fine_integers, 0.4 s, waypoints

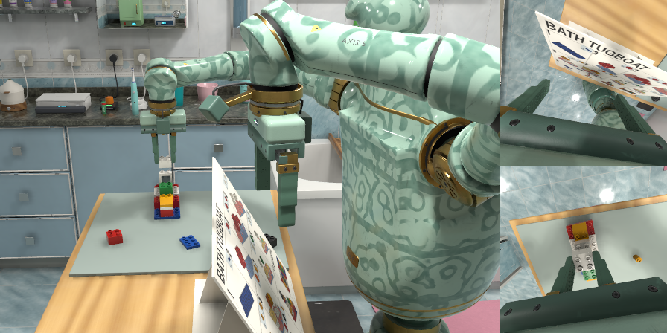R 499 -419 129, 0 -1 -100, -100 8 0, 30. L 405 295 314, -1 1 -100, 0 -100 -1, 110. Base. Camera 591 967 619, -21 -91 -35, -98 22 0
49889,-41909,12853,21278,-23081,87,3050,40538,29491,31386,-31363,-6,102,11000,0,0,0

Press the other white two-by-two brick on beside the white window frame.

49881,-42158,12456,21282,-23079,93,1984,40527,29500,31387,-31365,-7,101,11000,4,1,3
